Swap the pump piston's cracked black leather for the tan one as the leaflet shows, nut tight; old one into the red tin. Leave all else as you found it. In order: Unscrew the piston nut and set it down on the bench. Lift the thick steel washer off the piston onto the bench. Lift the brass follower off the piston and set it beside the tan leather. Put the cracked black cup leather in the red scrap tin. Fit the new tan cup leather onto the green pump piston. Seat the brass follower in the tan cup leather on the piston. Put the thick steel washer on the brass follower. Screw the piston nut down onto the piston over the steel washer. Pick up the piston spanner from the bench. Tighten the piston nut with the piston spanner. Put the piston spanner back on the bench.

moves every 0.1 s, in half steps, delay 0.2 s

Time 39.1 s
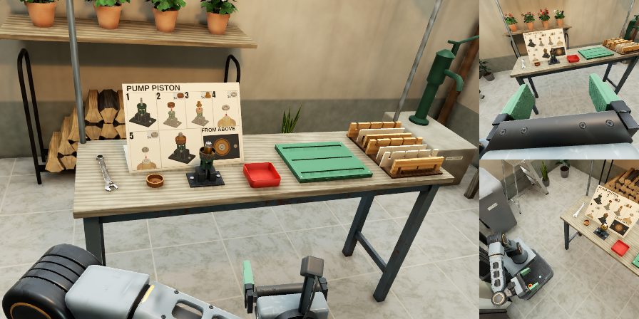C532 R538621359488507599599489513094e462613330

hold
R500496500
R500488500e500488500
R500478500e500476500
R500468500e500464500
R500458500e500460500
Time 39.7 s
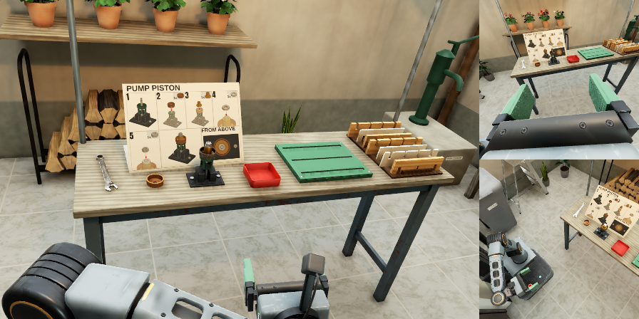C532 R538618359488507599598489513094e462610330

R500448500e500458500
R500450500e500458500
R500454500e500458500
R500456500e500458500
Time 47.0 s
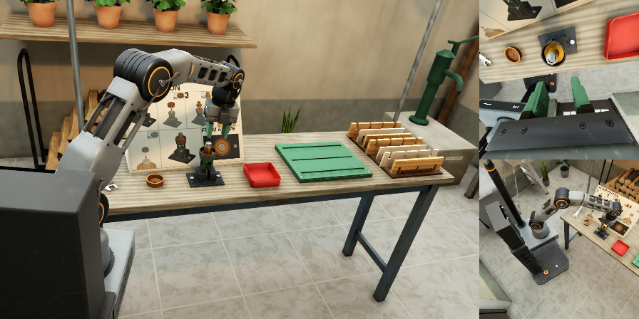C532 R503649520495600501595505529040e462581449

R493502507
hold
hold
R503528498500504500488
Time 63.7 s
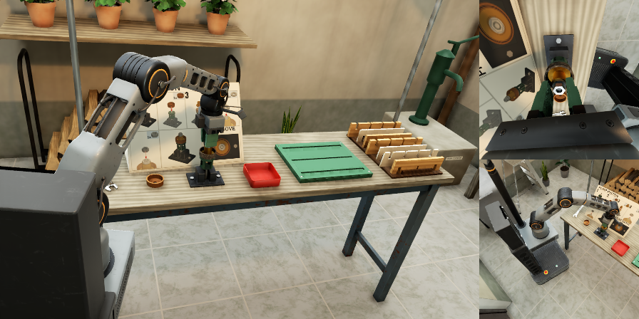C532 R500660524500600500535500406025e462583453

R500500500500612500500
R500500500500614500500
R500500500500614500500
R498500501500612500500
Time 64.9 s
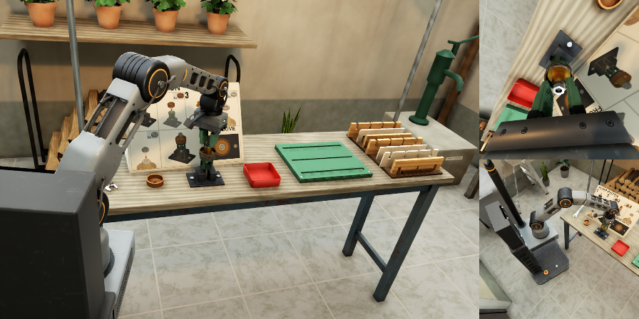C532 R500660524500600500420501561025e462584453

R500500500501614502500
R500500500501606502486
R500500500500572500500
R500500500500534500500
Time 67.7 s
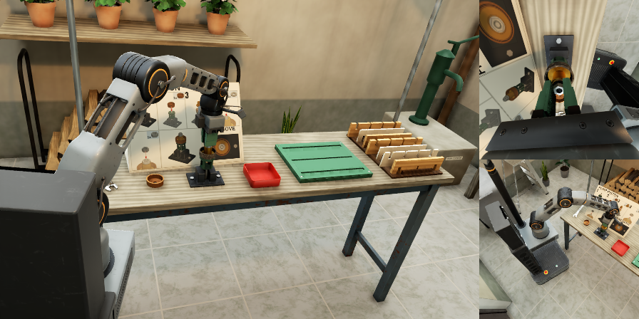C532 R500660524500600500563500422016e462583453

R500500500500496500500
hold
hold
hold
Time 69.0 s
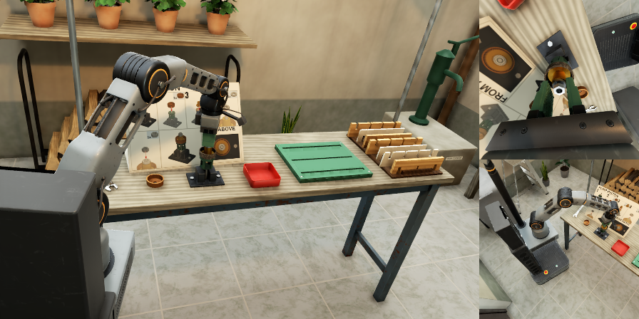C532 R500660524500600500474500403025e462583453

R500500500502612499500
R500500500502612499500
R498498501500614500500
R500498500500614500500
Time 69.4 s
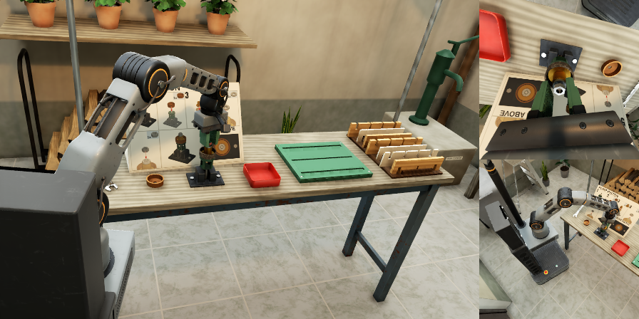C532 R500660524501600500417501445025e462583453

R500500500500612500500
R500500500501612502500
R500500500501612502500
R500500500500612500500
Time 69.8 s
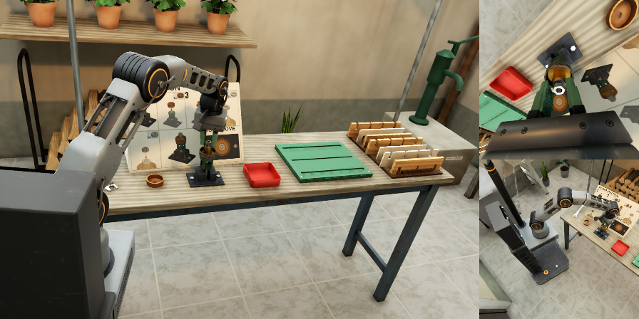C532 R500660524500600500403501524025e461583453

R500500500500612500500
R500500500500612500500
R500500500500612500500
R500500500500606500486
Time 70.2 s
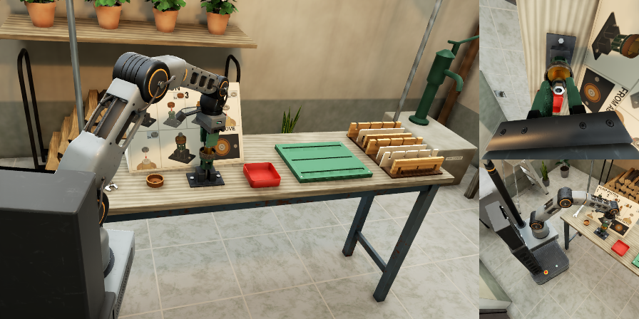C532 R500660524500600500461500592025e462584453

R500500500500572500500
R500500500500536500500
R500500500500514500500
R500500500500496500500
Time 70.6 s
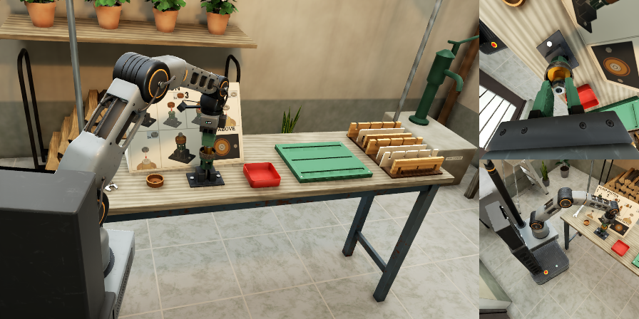C532 R500660524500600499514501599017e462584453

R500500500500454500500
R500500500500412500493
R500500500500390500500
R500500500500386500500
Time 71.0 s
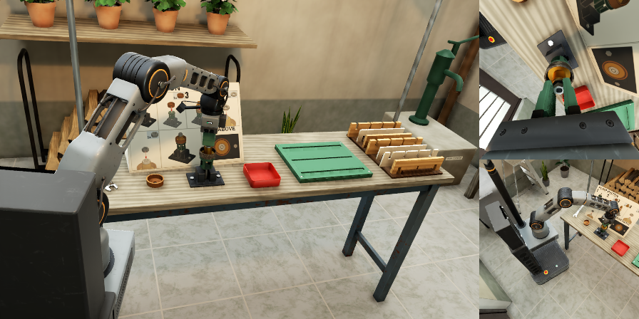C532 R500660524500600500484500599016e462584453

R500500500500386500500
R500500500500386500500
R500500500500386500500
R500500500500386500500
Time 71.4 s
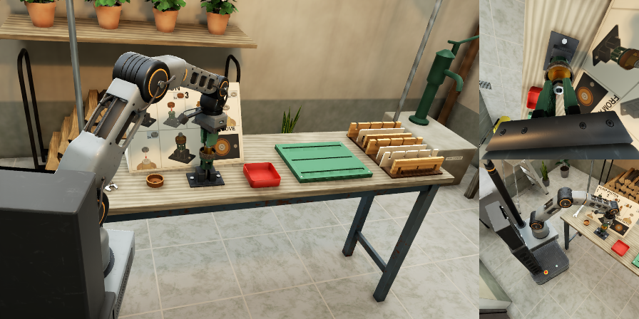C532 R500660524500600500416500554016e462583453

R500500500500386500500
R500500500500386500500
R500500500500386500500
R500500500500386500500
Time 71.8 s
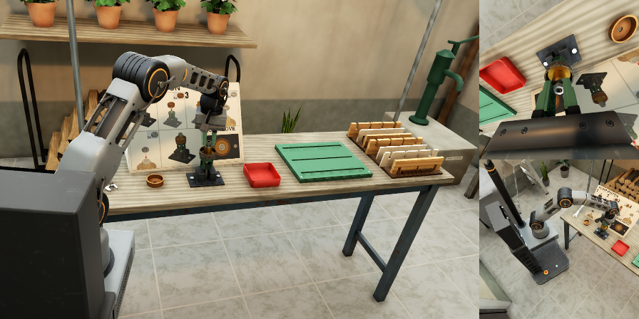C532 R500660524500600500401500484016e462583453

R500500500499386498500
R500500500499386498500
R500500500500386500500
R500500500500386500500
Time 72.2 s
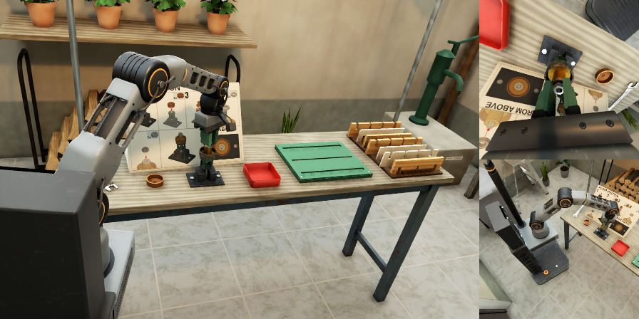C532 R500660524500600500455500411016e461583453

R500500500500386500500
R500500500500386500500
R500500500500386500500
R500500500500392500510
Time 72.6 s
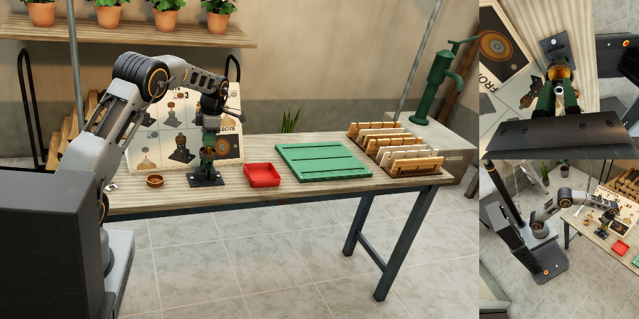C532 R500660524500600500536500407016e462583453

R500500500500432500509
R500500500500474500500
hold
hold
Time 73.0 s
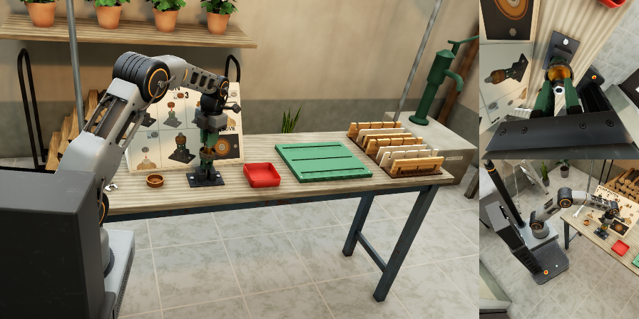C532 R500660524500600500578501437026e462583453

hold
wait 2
R500500500500546500500
R500500500500592500500
R500500500500612500500
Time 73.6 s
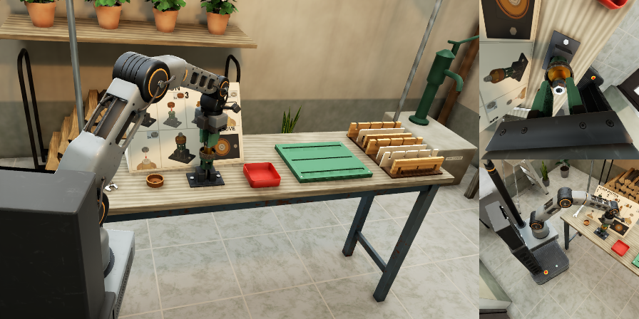C532 R500660524500600500575501434025e462583453

R500500500500612500500
R500500500500612500500
R500500500500612500500
R500500500500612500500
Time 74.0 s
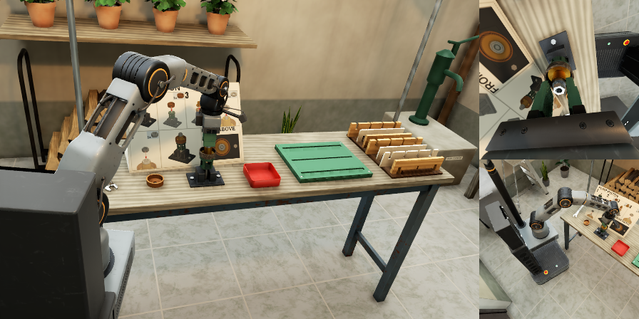C532 R500660524500600500494500400025e462583453

R500500500500612500500
R500500500500614500500
R500500500500614500500
R500500500500612500500
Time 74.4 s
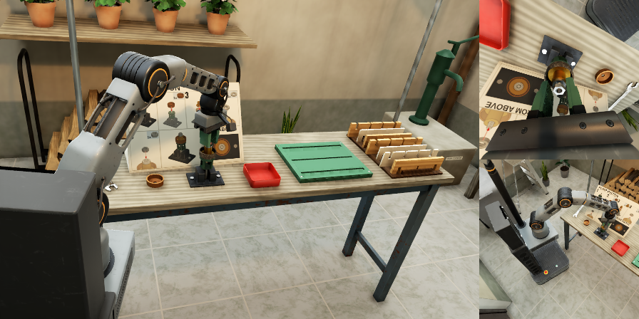C532 R500660524500600500430500429025e461583453

R500500500500612500500
R500500500500612500500
R500500500500612500500
R500500500500612500500
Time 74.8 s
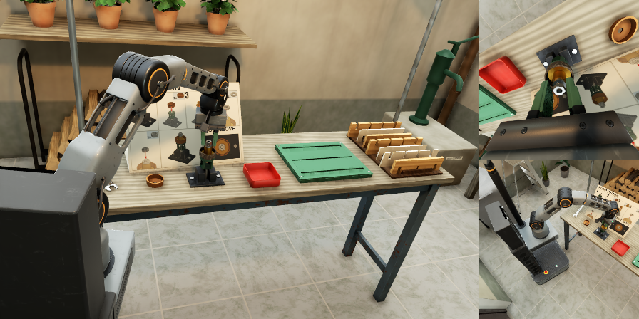C532 R500660524501600500400501504025e461583453

R500500500501612502500
R500500500501612502500
R500500500500612500500
R500500500500612500500
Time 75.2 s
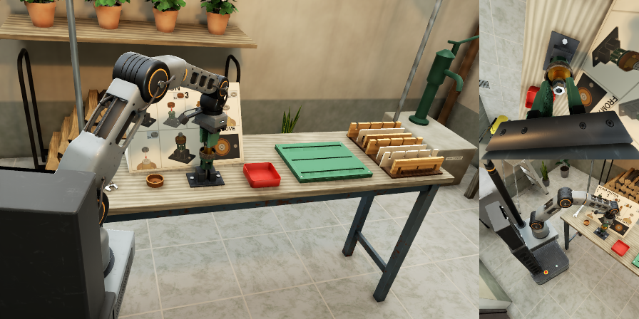C532 R500660524500600500443500582025e462583453

R498500501500606500486
R500500500500574500500
R500500500500536500500
R500500500500512500500
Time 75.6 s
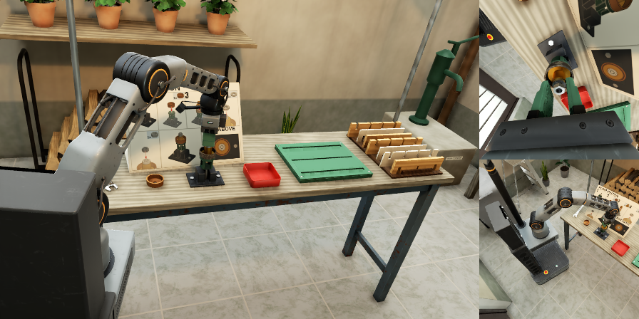C532 R500660524500600500510500599025e462584453

R500500500500496500500
R500500500500454500500
R500500500500412500500
R500498500500390500500
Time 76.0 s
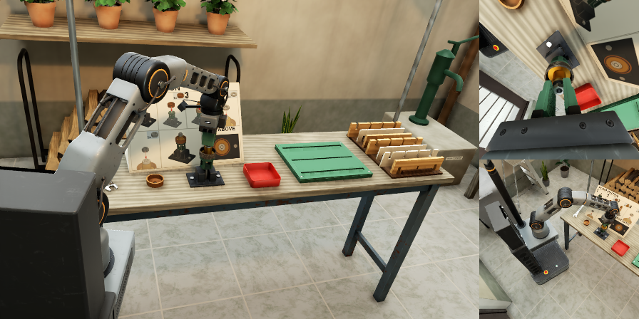C532 R500660524500600500503500600017e462584453

R500498500500386500493
R500498500500386500500
R500498500500386500500
R500498500500386500500
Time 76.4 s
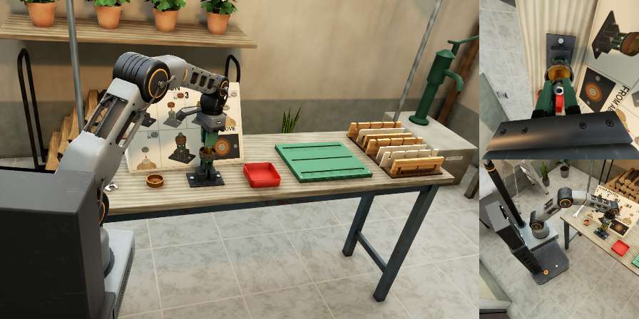C532 R500660524500600500429500570016e462583453

R500498500500386500500
R500498500500386500500
R500498500500386500500
R500498500500386500500
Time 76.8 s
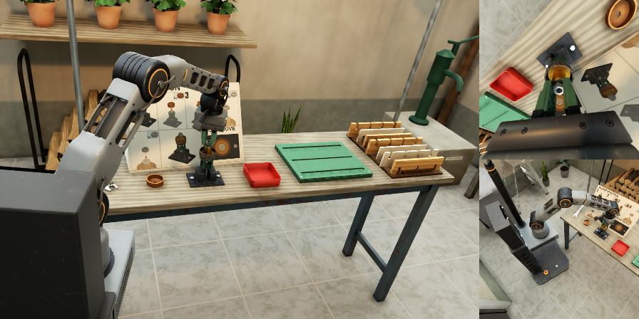C532 R500660524500600500400500494016e462583453

R500498500500386500500
R500496500500386500500
R500496500500386500500
R500496500500386500500
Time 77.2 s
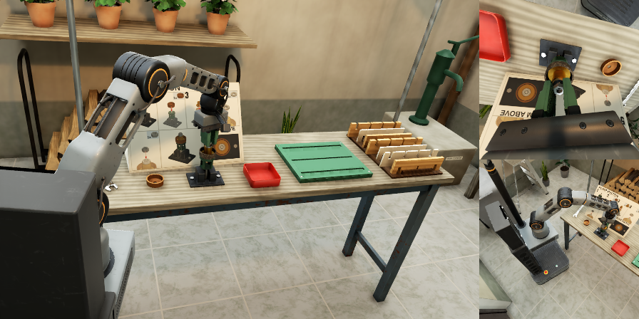C532 R500660524500600500430500429016e462583453

R500496500500386500500
R500496500500386500500
R500496500500386500500
R500500500500386500500
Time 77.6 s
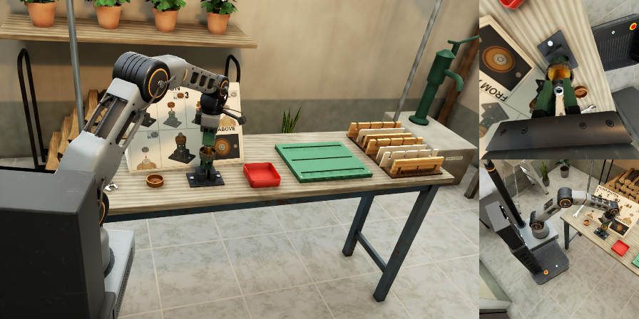C532 R500659524500600500516500401016e462583453

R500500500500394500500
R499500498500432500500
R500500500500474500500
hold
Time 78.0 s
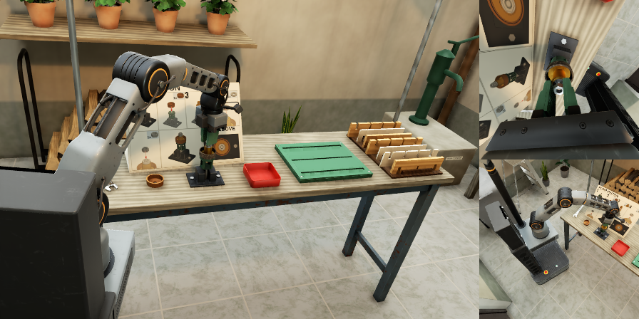C532 R500659524500600500576500435016e462583452

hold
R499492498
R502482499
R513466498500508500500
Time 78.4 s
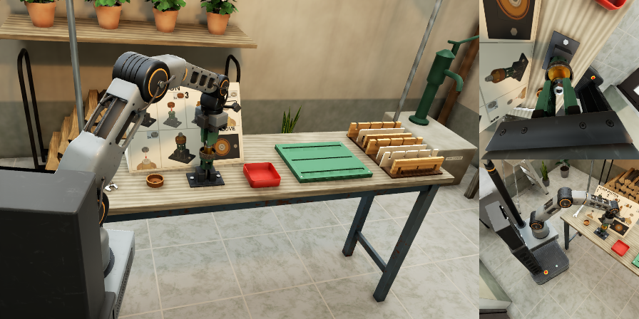C532 R500658524500600500577500437016e461583452

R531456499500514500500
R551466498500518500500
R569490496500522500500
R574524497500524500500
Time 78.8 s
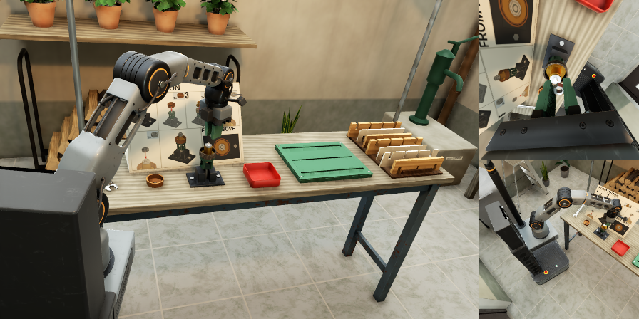C532 R506651523500600500572500430017e464583452

R572552496500526500500
R560578497500528500500
R547592495500528500500
R532600498502528499500
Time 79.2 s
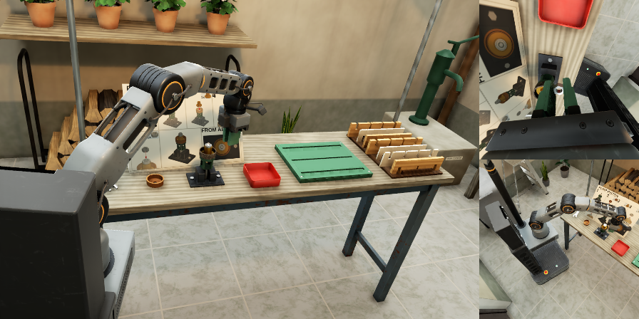C532 R521660522499600500557500418016e472592455

R522602497501528497500
R513598498499526498500
R509590499500524500500
R504574499502520499500
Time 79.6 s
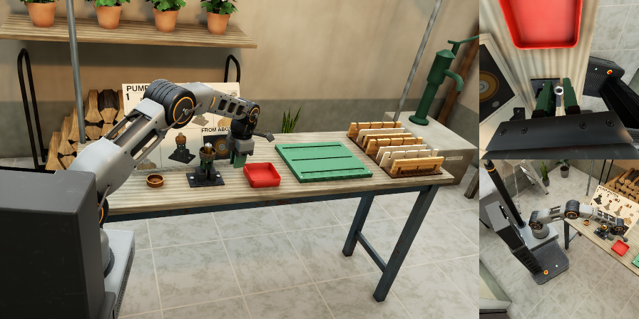C532 R526679521500600500541500409016e476599458

R502558499502514499500
R500536500500508500500
R500520500
R500510500
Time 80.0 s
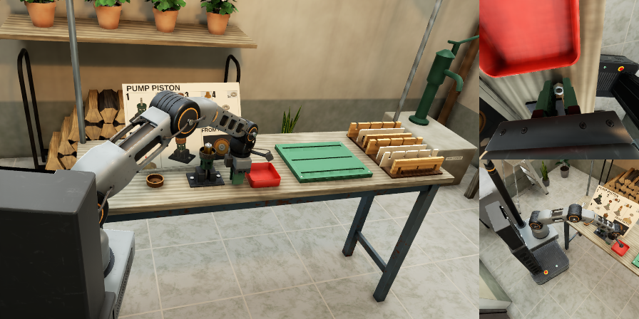C532 R527695521500600500529500404016e480608461

R498508501500500500512
hold
R500500500
hold
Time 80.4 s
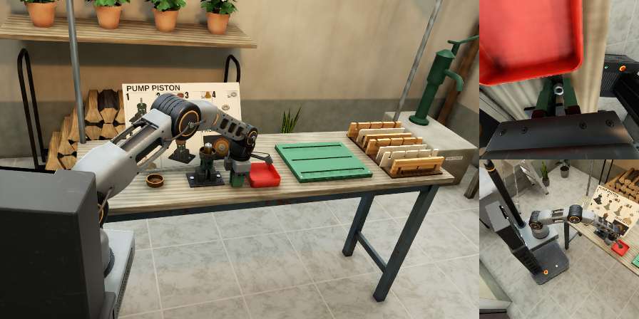C532 R527696521500600500528500404016e480609462

hold
R500500500
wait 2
R500486500
R500470500500500500507
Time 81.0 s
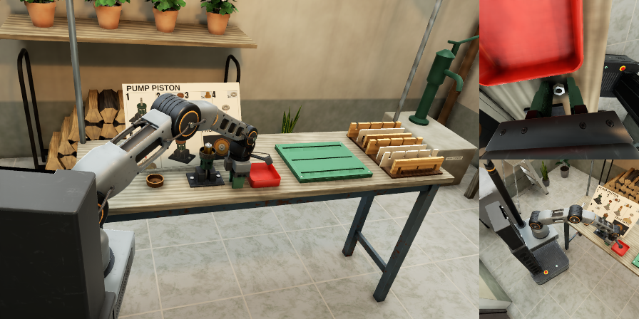C532 R527696521500600500528500404028e480609462

R496444501
R491424501502500499500
R485414503503496491500
R481420503506490484500
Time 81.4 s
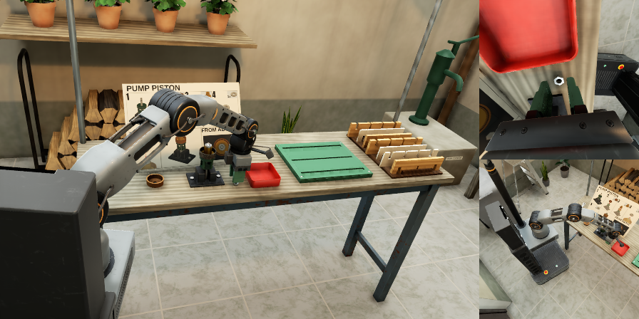C532 R526688521500600500528500404028e479606460

R479432504507486478500
R478440503509484473500
R474442505512482471500
R470442505515482471500
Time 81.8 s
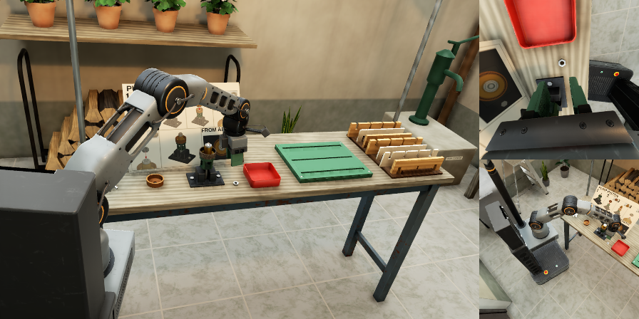C532 R522672522513599505536501407035e472593456

R468446506515482471500
R466450506514484474500
R461452506517484475500
R457454507517482475500
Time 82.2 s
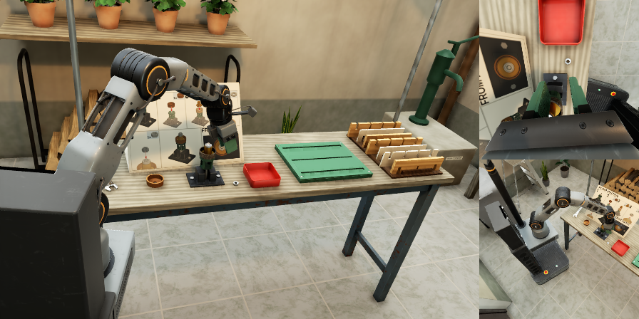C532 R515659524534592520549500413035e460578447

R454462506517484475500
R455474508516486477500
R466494506514488481500
R476510504510490486500
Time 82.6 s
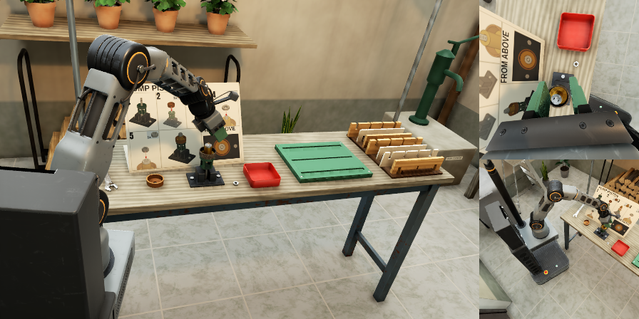C532 R506651525547581535559501419035e451571439

R488514503506494494500
hold
hold
hold
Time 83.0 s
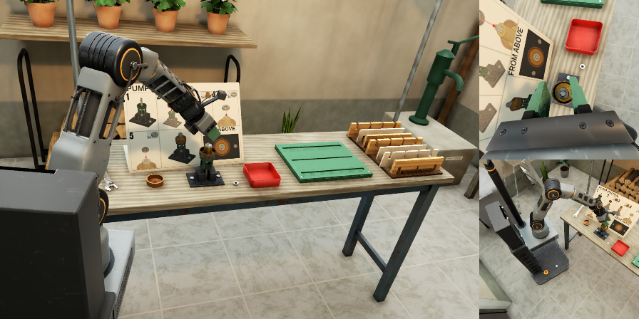C532 R503652526550576541563501422035e450570439

hold
R502500499
hold
R502500499
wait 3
R500516500500500500497
R500530500
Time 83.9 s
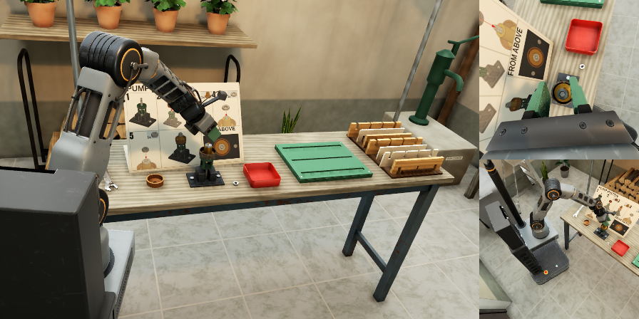C532 R503652526551576541562501422035e450570439

R500536500
R500528500500498500500
R499516498
hold
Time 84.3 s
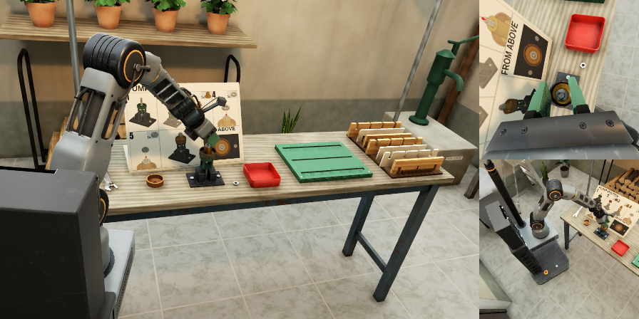C532 R503659526550576541563501422032e451572441

R500500500
R500500500500500500486
hold
hold
hold
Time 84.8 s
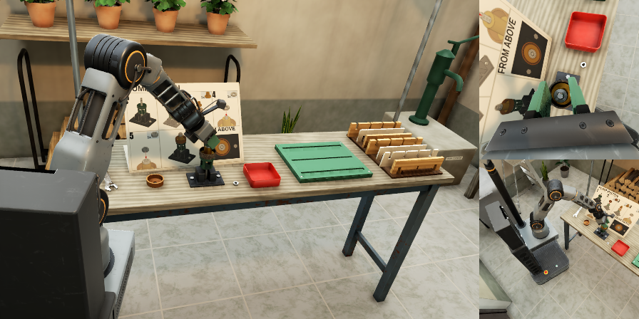C532 R503660526550576541563500422032e451572442

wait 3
R500500500500500500496
hold
hold
R501480502
R500462500
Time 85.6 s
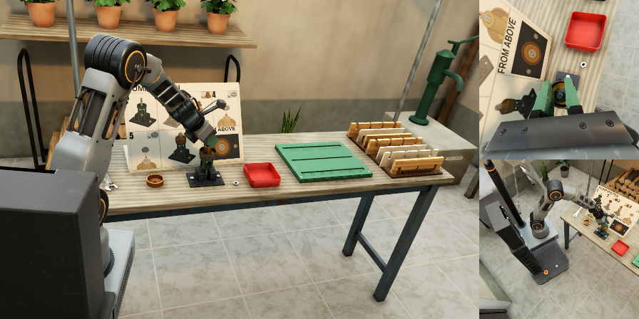C532 R503659526550576541563500422021e451572442

R491462494
R478476485
R461504473500498500500
R447532463
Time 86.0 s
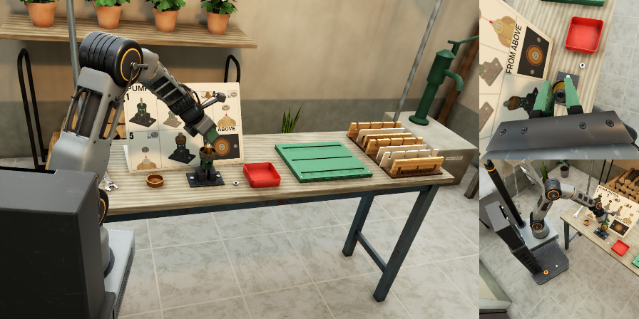C532 R501653524550576541563501422021e449569437

R440560460498496501500
R439580459
R444594462498496501500
R454600470
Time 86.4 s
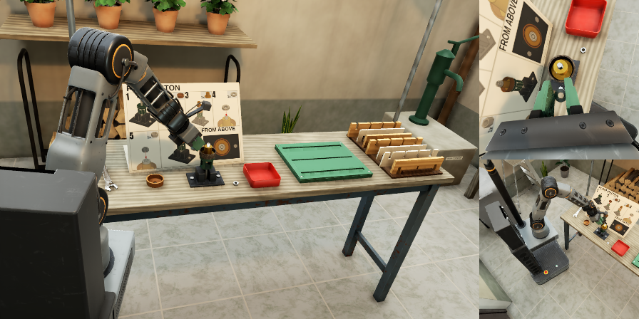C532 R489664517550576542565500424021e446568436

R469598478500498500500
R480588484500498500500
R487572492
R493554497500498500500
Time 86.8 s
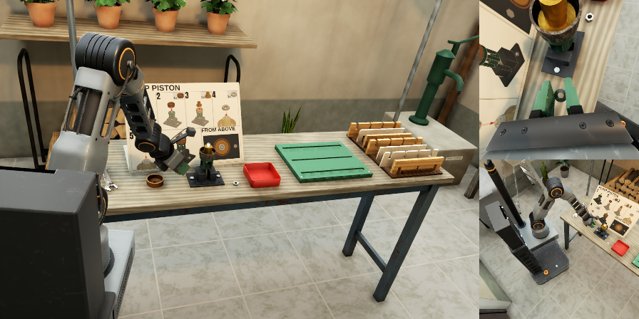C532 R482684512549576543566500425021e446574447

R497534499
R500518500
R500508500
R502508499500500500512
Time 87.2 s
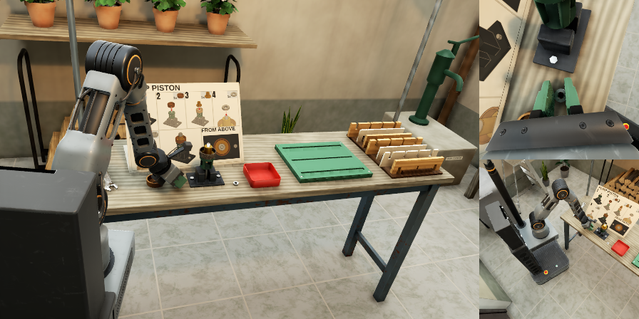C532 R481692512548576544567500426021e447579453

hold
R500502500
hold
hold
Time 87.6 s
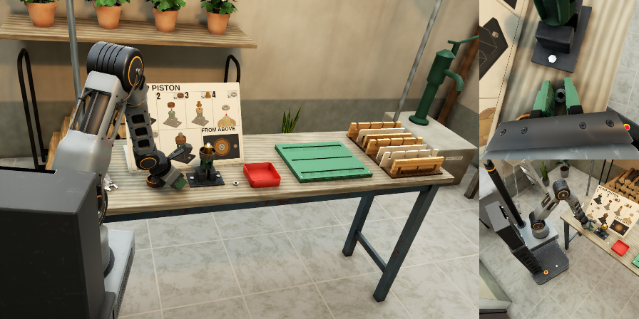C532 R481693511548576544567500426021e447579453

hold
hold
R500500500
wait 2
R500492500
R500480500500500500507
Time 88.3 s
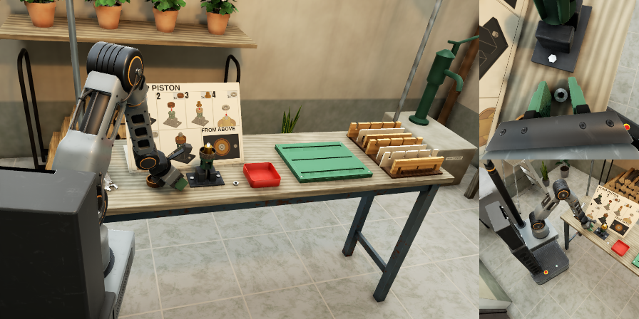C532 R481694511548576544567500426033e447579453

R504454502
R508432504500502500500
R517414511
R524408518500502500500
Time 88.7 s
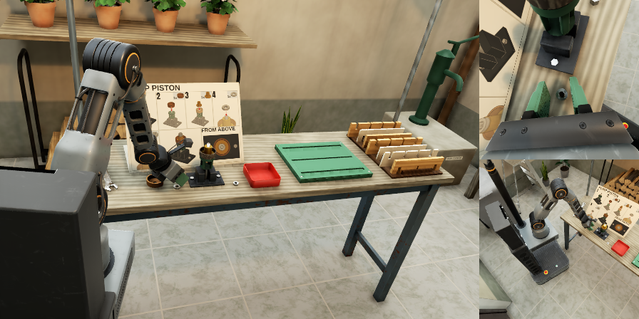C532 R481685512549576543567500425040e446574447

R534410526502504499500
R544416531502504499500
R552426535
R557436539500502500500
